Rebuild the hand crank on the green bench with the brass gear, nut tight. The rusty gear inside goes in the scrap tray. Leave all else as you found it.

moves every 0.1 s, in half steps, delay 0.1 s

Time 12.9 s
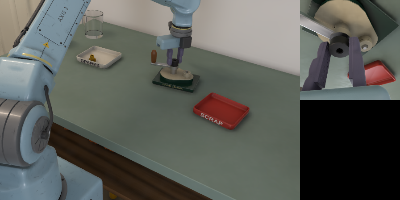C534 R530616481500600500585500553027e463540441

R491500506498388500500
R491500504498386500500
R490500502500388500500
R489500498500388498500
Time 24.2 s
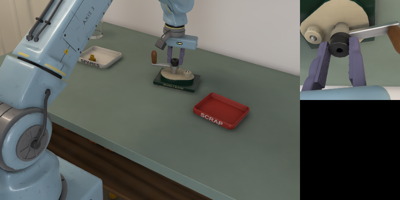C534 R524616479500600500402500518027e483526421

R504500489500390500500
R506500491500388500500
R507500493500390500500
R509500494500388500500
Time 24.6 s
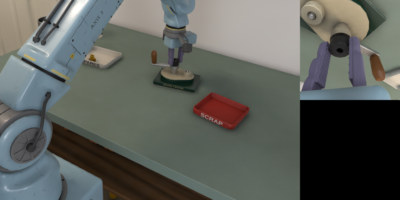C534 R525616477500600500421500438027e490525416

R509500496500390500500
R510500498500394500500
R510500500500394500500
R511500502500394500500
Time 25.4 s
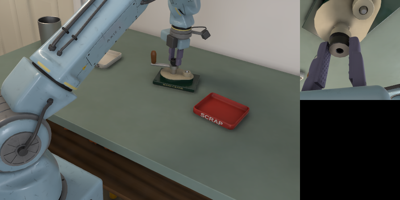C534 R530616477500600500563500422027e503530409

R500502500500472502500e559540469
R502500500500482502500e554540472
R502500500500492500500
hold
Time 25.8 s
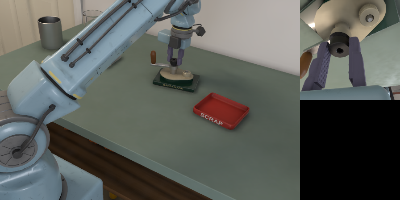C534 R530616477500600500580500440027e512536404

R502500500
hold
R502500500500500500511
hold
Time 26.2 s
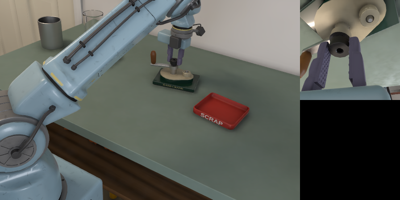C534 R530616477500600500580500441028e513537403

hold
hold
R502500498
R503500495e509504492
R503500493500518500500e507502493
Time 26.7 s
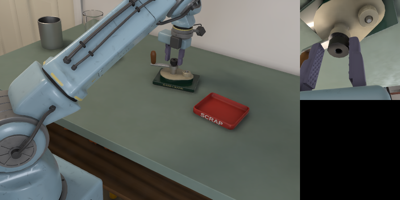C534 R531616477500600500580500441038e513537403

R499502492500548500500
R491500494500572500500e480478504
R487498494500586500500e469470510
R487500494500594500500
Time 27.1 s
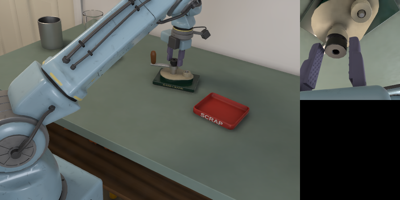C534 R530616475500600500558500418038e512535403

R485500497500598500500
R486500499500600500500
R484500503500600500500
R487500504500600500500
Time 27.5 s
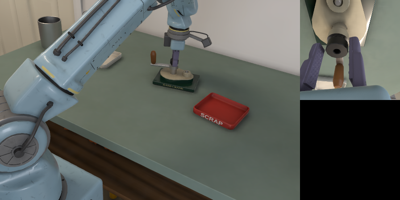C534 R527616475500600500487500401038e506530405

R485500507500602500500
R488500510500606500500
R490500514498606500500
R493500516498610500500
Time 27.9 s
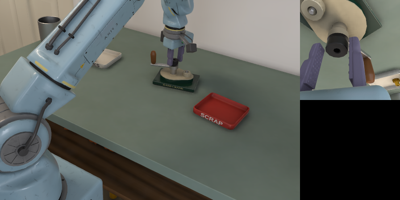C534 R524616476500600500421500439038e500527409

R497500517500610500500
R501500516500610498500e478502524
R503500516500612500500
R507500517500612500500
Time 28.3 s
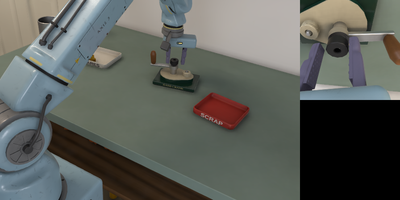C534 R523616480500600500401500517038e494527415

R511500514498610500500
R512500512500610500500
R514500508500612500500
R515500505500612500500
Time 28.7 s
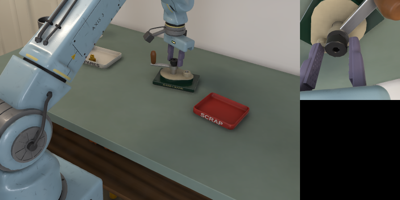C534 R525616483500600500448500585038e489528420

R517502503500610500500
R518500497500608500500
R517500493500610500500
R515500491500612500500
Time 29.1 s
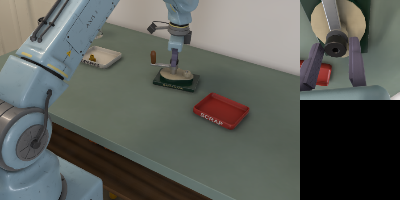C534 R529616483500600500529500596038e484530425

R510500490500610500500e484504511
R510500486500610500500
R507500482500610500500
R503500483500610500500
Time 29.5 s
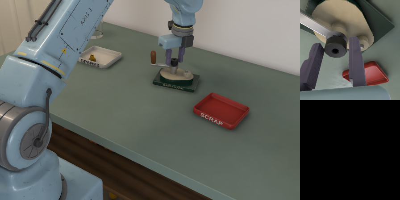C534 R532616481500600500591500541038e480531428

R499500484500612500500
R497500482500612500500
R493500483500608500500
R490500488500610500500
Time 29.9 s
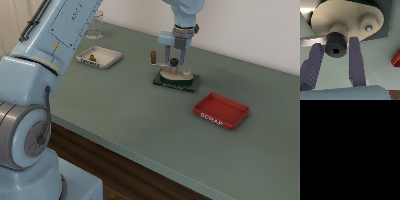C534 R532616477500600500591500459038e473531432

R488500492500592500500
R491500494500568498500
R493500495500552498500
R493500497500548500500
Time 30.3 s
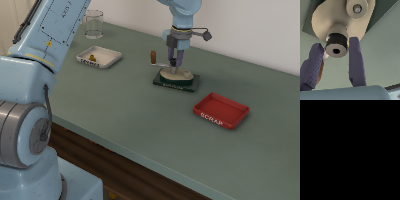C534 R530616475500600500544500410038e465533435

R493502497500548500500e464528529
R493502497500548500500e442560551
R490502500500548500500e436582560
R492500501500542500500e450582550
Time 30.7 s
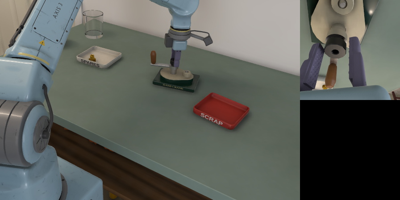C534 R528616474500600500508500400038e457540442

R496498503500522500500e474550527
R500500500
R502500498500500500500
hold
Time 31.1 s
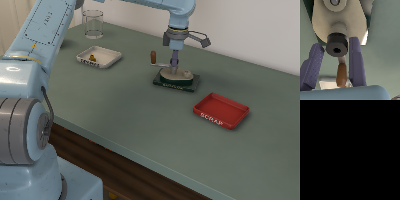C534 R527616475500600500489500401038e450551449

R500500502500500500493
R501500504
R501502506498500500462
hold
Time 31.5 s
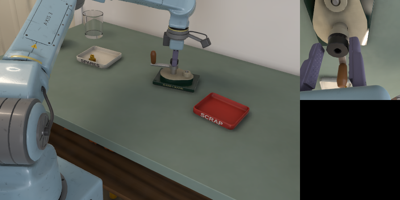C534 R527616475500600500488500401038e450551449

R500500502
hold
hold
hold
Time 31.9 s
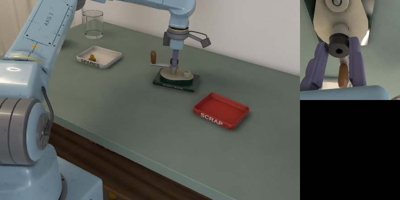C534 R527616475500600499488499401028e451551449

hold
hold
R500500500500494500500e496508503
R502500500500480500500e495514505
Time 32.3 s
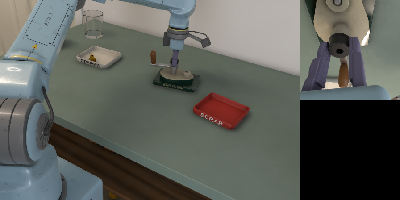C534 R527616476500600500489500401027e451551449

R504500499500460500500
R508500501500436500500
R511500502500416500500
R511500504500402500500
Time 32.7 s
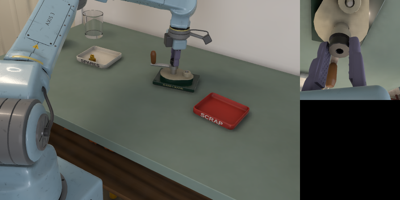C534 R528616476500600500527500404027e452551448

R509500506500392500500
R510500508500388500500
R508500511500388500500
R504500511500388502500
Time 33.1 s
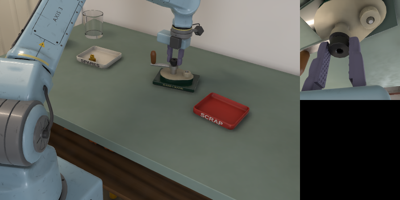C534 R530616478501600500589499454027e458543443

R502500512498388502500
R500500510498390500500
R498500511500388500500
R496500509498390500500
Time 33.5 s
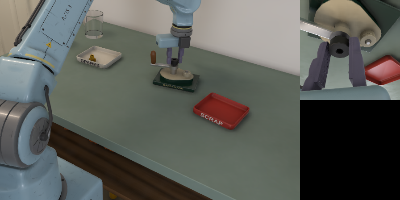C534 R530616480501600500593499537027e465537438

R493500507498388500500
R491500506498386500500
R491500504498390500500
R490500502498388500500
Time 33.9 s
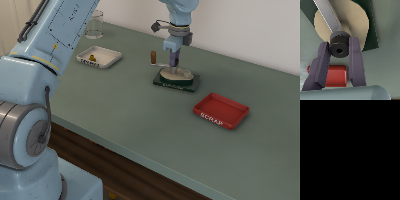C534 R528616482500600500533499594027e471533433

R490500500498388500500
R489500498498388500500
R489500494498388500500
R490498492498388500500
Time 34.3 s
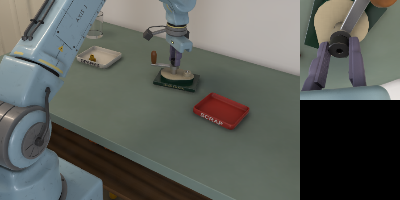C534 R526616482500600500451500587027e477529428

R492498491498388498500
R494498489500388498500
R496498489500390500500
R500500488500388500500
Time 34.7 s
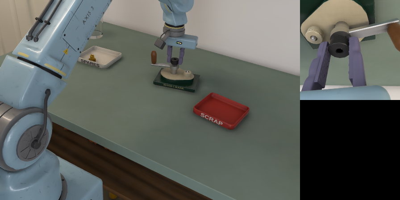C534 R524615480500600500402500520027e482526422

R502500487500388500500
R504500489500388500500
R506498491500390502500
R509500492500390502500
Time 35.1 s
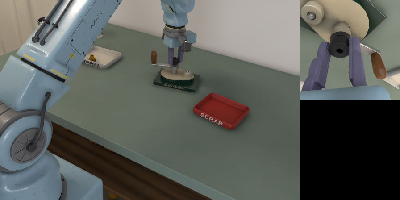C534 R525615477501600500421500439027e489525416

R509500494500392500500
R509500496500392500500
R510500498500392502500
R510500500500398502500
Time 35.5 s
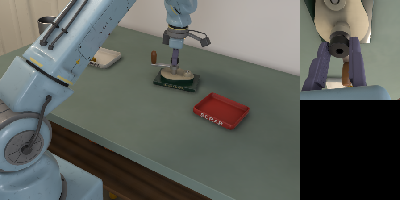C534 R528615476501600500492500400027e496526412

R511498502500400500500
R509498504500408500500
R507500505500422502500
R503500504498442502500e527518489
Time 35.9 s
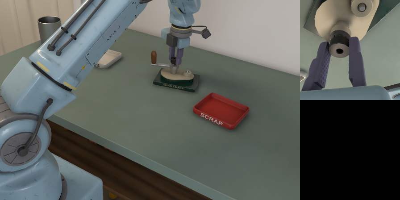C534 R530615476501600500560500420027e502529409

R500502502498462500500e547530477
R500500502500474500500e561542469
Re546534475
R500500500500496502500
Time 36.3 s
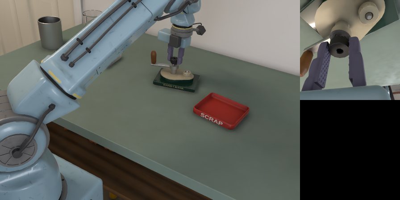C534 R530615477500600500580499440027e511535404

hold
R500500500500500500500
R500498500
R500486500e503500493
R500474500e508502488
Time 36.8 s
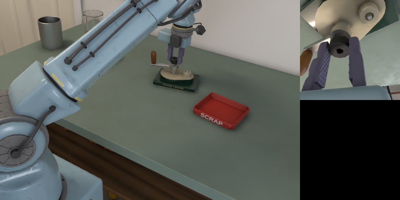C534 R530615477500600500580500440027e514537403

R495458505500506500500e499492494
R484448515500514500500e483482505
R458456538500530500500e468486528
R439478558500548500500e460496550
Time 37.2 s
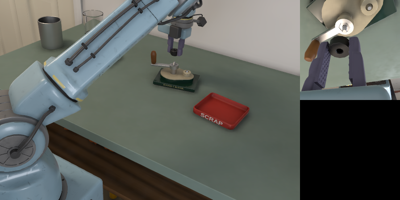C534 R529606479500600500577500436027e513535402

R427492570500560498500e456506563
R425502570500562498500e455512565
R430522565500556500500
R436546560500552500500
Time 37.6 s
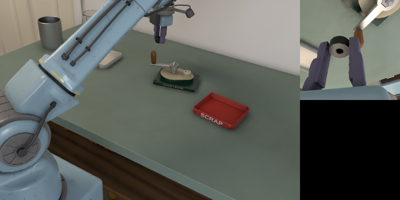C534 R514603492501600500545499411027e504536414

R458572540500534500500
R479592520500516500500
R493596505502506500500
R498586500502502500500
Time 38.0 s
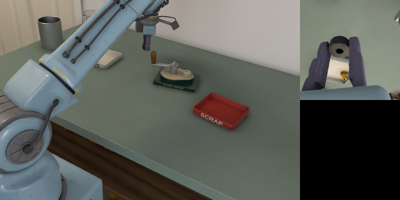C534 R504618502500600499519499402027e499544425

R502562498e518536507
R502536500
R500512500
hold
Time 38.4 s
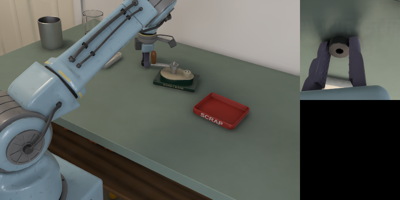C534 R504632502500600500518500402027e502551427

hold
R500504500500500500510
R500504500500500500508
hold
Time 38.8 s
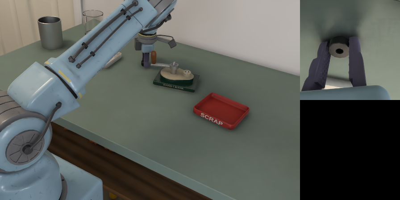C534 R504632502501600500518500402027e502551427

hold
R500496500
R500482498
R499464496
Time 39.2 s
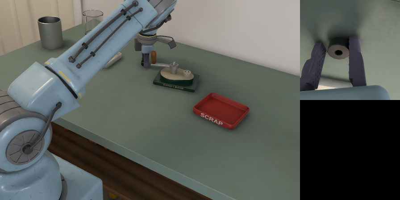C534 R504633502501600500518500402035e502552427

R500438498
R502418500
R505408493500504500500
R512410486498508500505
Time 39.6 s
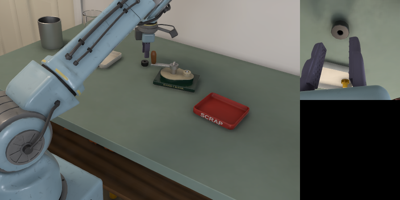C534 R504620502501600500518500402035e500545425

R527424469498518500500
R540450452500528500500
R549474443500532500500e527468444
R548490441500532502500
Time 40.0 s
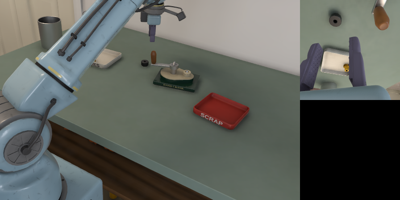C534 R510604495501600500505500400040e500534417

R548500441500534500500
R548502441500534500500
R545518443500532500500
R540536452500526500500
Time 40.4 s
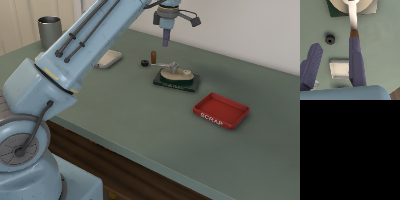C534 R520602482500600500479500402040e505529405

R525544469498516500500
R510542488498506500500
R502526498500502500500
R500508500
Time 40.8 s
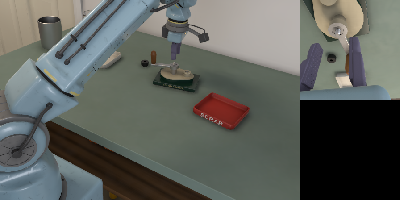C534 R526611474500600499466499406040e509530402

hold
hold
hold
R502514500500494500500
R502530502500488500500
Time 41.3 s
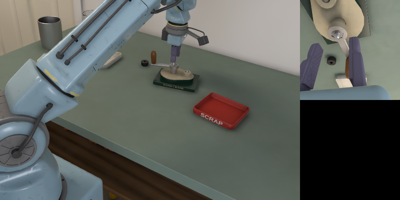C534 R526612474500600500467500406040e509530402

R502540502500488500500
R502536502500492500493
R503522504
hold
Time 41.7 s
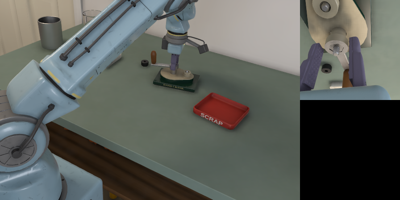C534 R527620475500600500474500404036e511534403

hold
R500498502500500500467
R500500502
hold
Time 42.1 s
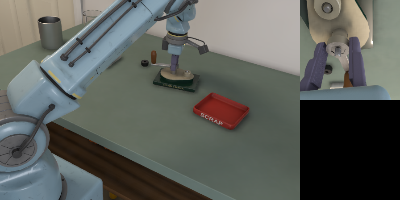C534 R527620475500600500474500404032e511535404

hold
R500498500
R500486500
R498474500
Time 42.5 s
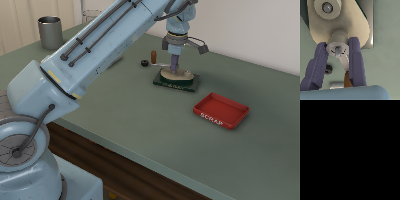C534 R527620475500600500474500404031e511535404

R496462501
R491460504
R467472510500500502500e491488497
R440490515503500506500e489492504
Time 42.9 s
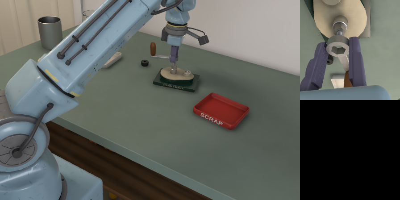C534 R525612476500600500474500404031e509531403

R420510520503500508500e484496513
R409524524503500508500e484502523
R413544524503500506500e489512530
R428562519503500506500
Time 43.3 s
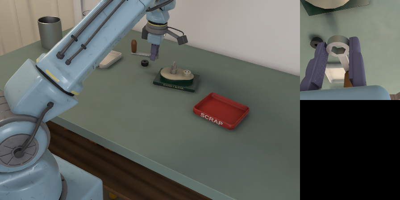C534 R507615481495600502474501404031e506530406

R455574512
R479576506
R494554501
R500530500
